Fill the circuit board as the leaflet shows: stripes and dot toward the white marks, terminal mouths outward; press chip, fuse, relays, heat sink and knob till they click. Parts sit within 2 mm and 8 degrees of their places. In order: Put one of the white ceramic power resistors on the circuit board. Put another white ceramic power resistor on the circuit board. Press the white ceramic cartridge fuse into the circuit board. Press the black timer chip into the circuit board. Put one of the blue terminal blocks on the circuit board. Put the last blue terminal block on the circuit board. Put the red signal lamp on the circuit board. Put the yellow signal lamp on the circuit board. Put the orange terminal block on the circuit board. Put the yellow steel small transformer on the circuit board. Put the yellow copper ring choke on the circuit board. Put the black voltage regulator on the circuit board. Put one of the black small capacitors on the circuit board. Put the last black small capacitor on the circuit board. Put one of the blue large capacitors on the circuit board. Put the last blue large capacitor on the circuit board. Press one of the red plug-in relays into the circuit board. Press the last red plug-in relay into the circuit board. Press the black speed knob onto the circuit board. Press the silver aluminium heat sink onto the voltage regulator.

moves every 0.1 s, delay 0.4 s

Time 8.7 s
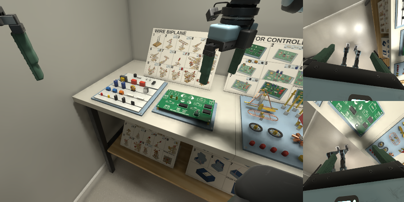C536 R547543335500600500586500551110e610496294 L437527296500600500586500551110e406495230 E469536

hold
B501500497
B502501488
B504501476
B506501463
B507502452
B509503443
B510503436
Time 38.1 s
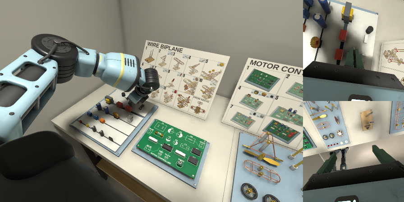C541 R622543243500600500585500447110e611493167 L472616380453583530553500585004e436536334 E531541

L531496457e523492499
L531499456e526496499
L531501456e526500499
L530501456499499500500e527501498
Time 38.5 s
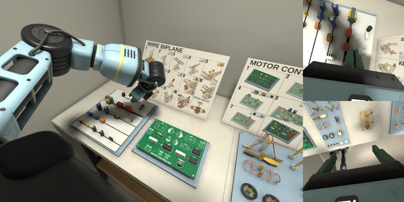C541 R622543243500600500585500447110e611493168 L480607369453583530553500585004e438531334 E531541

L530501457e531499496
L529501459500499500500e531501495
L524504464e528504495
L519506472
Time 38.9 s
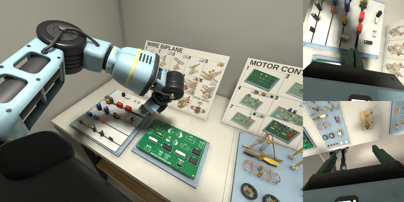C541 R622543243500600500585500447110e611493167 L492607352452583530553500585004e446529333 E531541

L512508483
L506509492
L502506498
hold
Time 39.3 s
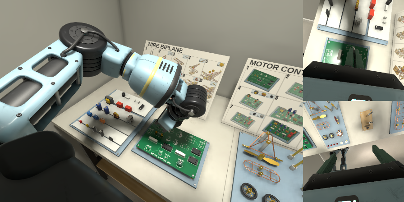C541 R622543243500600500585500447110e611493168 L504608334452583529552500585004e461531331 E531541

hold
L500500500
L500501500500500501500
L499503501503500505500
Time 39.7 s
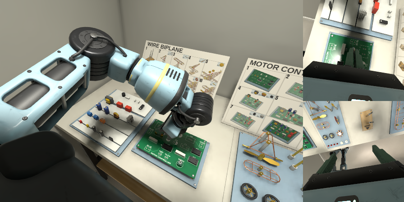C541 R622543243500600500585500447110e611493168 L506611332452583529552500585004e464532330 E531541

L499506501505500509500
L499507501504500507500
L500506500
L501503499
L503503498499500499500
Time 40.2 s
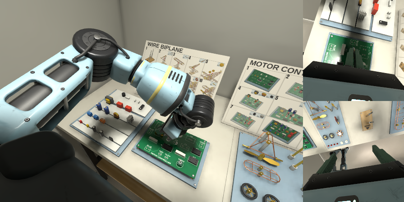C541 R622543243500600500585500447110e611493168 L506612332447578532552500585004e468534329 E531541

L503504499497500495500
L501506500495501491500
L500509500496500492500
L499511501498500496500
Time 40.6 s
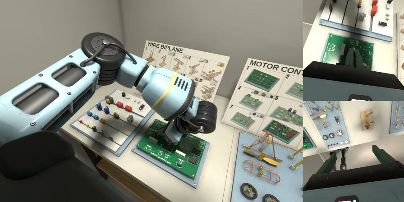C541 R622543243500600500585500447110e611493168 L506614332445577533552500586004e470535329 E531541

L499510501
hold
hold
hold
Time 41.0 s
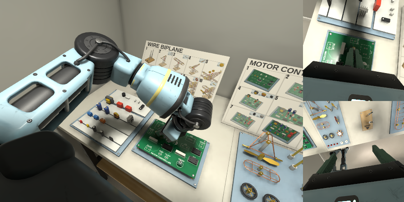C541 R622544243500600500585500447110e611493168 L506615333452582530552499585004e465535331 E531541

L499507501
L499503501
L499501501
L499499501
L499498501
hold
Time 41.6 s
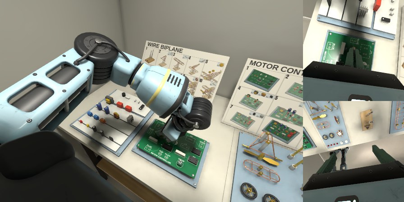C541 R622544243500600500585500447110e611493168 L506615332452582530552500585004e465535331 E531541

hold
L499498501500500500510
L499498501500500500508
hold
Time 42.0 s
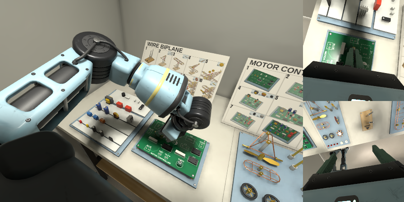C541 R622543243500600500585500447110e611493167 L506615332452583529552500585004e464535330 E531541

hold
L500497501500499500500
L499489502499498500500
L495488510498488496516
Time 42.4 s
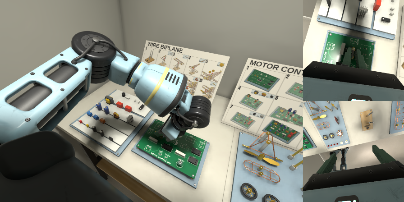C541 R622543243500600500585500447110e611493168 L506614332453583529552500585012e464535331 E531541

L489493524497472490500
L484499535496461486500
L482501539497458485500
L483501539500458484500e461503504
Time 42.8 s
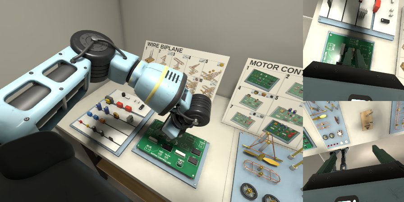C541 R622543243500600500585500447110e611493168 L505611333452584527549500587013e461533331 E531541

L483500538503458484500
L483499539505457485500
L483501539507457486500
L484504537509460488500
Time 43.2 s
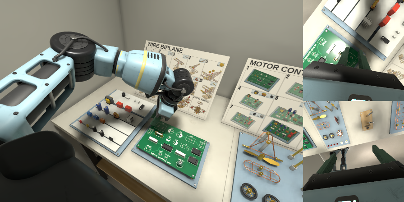C541 R622543243500600500585500447110e611493167 L499611348463593498494500600028e445536334 E531541

L486507532510465491500
L489510524508473494500
L493512516506482496500
L497510509503491498500
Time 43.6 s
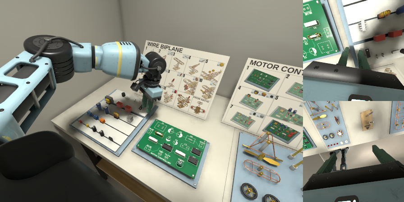C541 R622543243500600500585500447110e611493167 L491611365489599491435500576028e430538334 E531541

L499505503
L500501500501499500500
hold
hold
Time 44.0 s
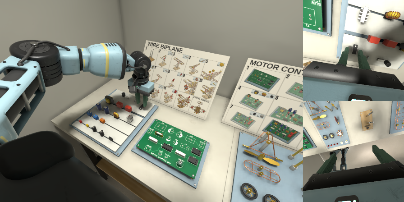C541 R622543243500600500585500447110e611493167 L487615374500600499412500548028e425540333 E531541

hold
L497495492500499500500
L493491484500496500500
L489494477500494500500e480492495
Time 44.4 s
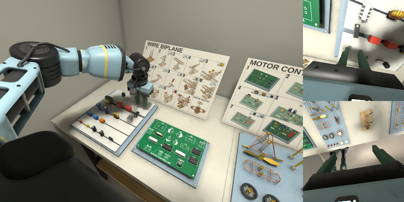C541 R622543243500600500585500447110e611493168 L487616374500600500412500547028e425540333 E531541

L488501473500493500500e479494494
L491506478499494500500
L494507487499496500500
L497507494
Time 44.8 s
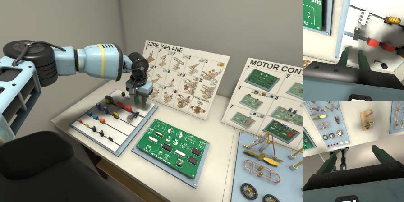C541 R622543243500600500585500447110e611493168 L485613370500600501410500543028e419538332 E531541

hold
hold
hold
L500504499
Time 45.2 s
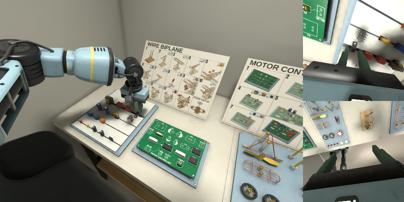C541 R622543243500600500585500447110e611493168 L481616362500600500407500536028e414538331 E531541

L500509499
L500510500
L500507500
L500504500
L499503500
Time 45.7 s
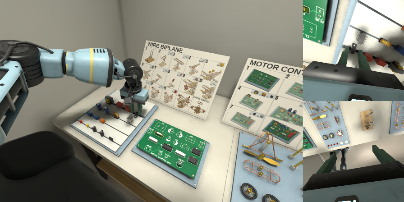C541 R622543243500600500585500447110e611493168 L482617361500600500407500537028e415539331 E531541

hold
hold
L501500500500500500479
hold
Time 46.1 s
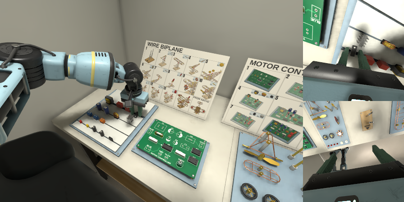C541 R622543243500600500585500447110e611493168 L482620361500600500407500537028e415540331 E531541

hold
hold
hold
hold
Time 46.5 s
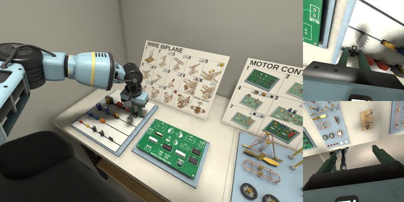C541 R622543243500600500585500447110e611493168 L482620361500600500407500537016e415540331 E531541

L500493500
L500486499500501500500
L502477496500504500500
L506473491500510500500
L516480479500524500500
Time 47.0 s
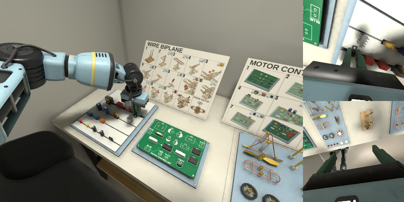C541 R622543243500600500585500447110e611493168 L482619361500600500407500537014e415540331 E531541

L524491468500536500500e512492503
L528498463500542501500
L528500462500543500500
L528500462500543500500
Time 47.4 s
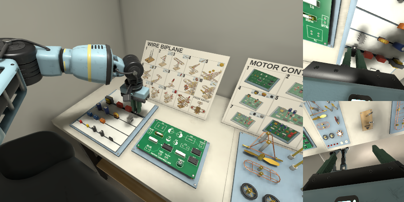C541 R622543243500600500585500447110e611493168 L485610357500600500415500553014e415536330 E531541

L528500462500543500500
L529500462500542500500e529495504
L528501462499542500500
L526500465499540500500
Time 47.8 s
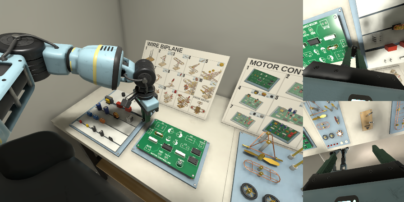C541 R622543243500600500585500447110e611493168 L497609340500600500464499593014e422535332 E531541

L523502469500536500500
L518504477500527500500
L512508485500517500500
L505510493500508500500
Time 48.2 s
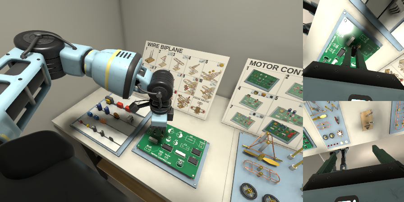C541 R623544243500600500585500447110e611493168 L509610325500600500525500597014e435534334 E531541

L501510498
L500506500
hold
hold
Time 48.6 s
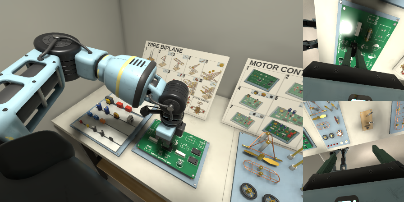C541 R622544243500600500585500447110e611493168 L514613317500600500552500585014e442536334 E531541

L500503500
L500506501
L500506501
L500505500
L500505500
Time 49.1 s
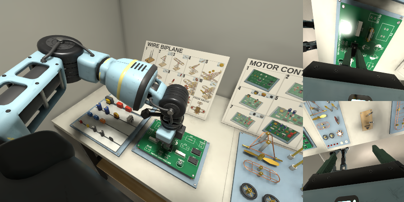C541 R623544243500600500585500447110e611493168 L514614317500600500552500585014e442537334 E531541

L500507500e503500500
L500510500
L500512500
L500515500
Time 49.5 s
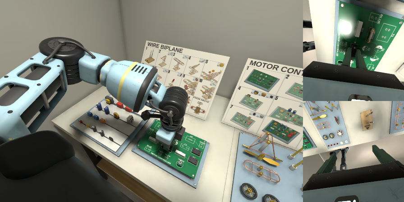C541 R623544243500600500585500447110e611493168 L514616317500600500552500585014e443538335 E531541

L500518500
hold
hold
hold
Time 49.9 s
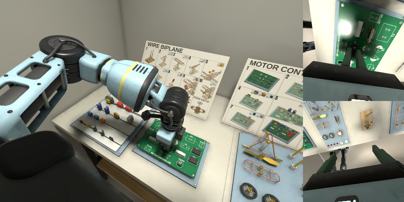C541 R622544243500600500585500447110e611493168 L515616318499600501552500585014e444537335 E531541

L500509500
L500504500
L500501500
L500499500
L500498500
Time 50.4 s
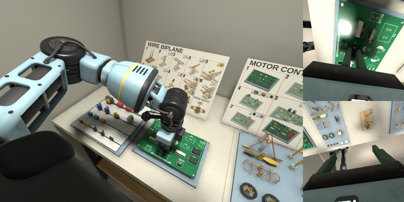C541 R622544243500600500585500447110e611493168 L515617318500600501552500585014e444538335 E531541

hold
hold
L500498500500500500510
L500498500500500500507
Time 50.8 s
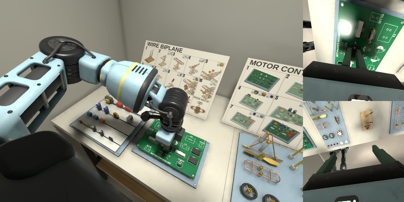C541 R622543243500600500585500447110e611493167 L514617317500600500552500585014e443538334 E531541

L500499500
hold
L500496500
L500488500
L491485504500500500504
